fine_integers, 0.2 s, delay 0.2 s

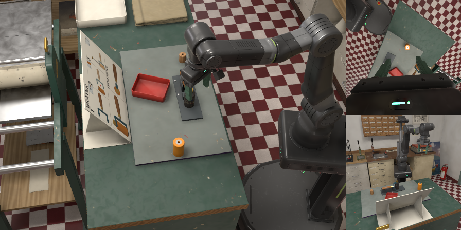R 536 159 426, -2 -1 -100, 63 77 -2, 70. Base. Camera 534 1076 1492, 5 -60 -80, -99 -10 1
53639,15888,42615,-10535,-29428,258,7000,0,0,0

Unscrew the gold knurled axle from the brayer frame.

54487,7994,36362,-19456,-24507,329,5946,8,-7,1
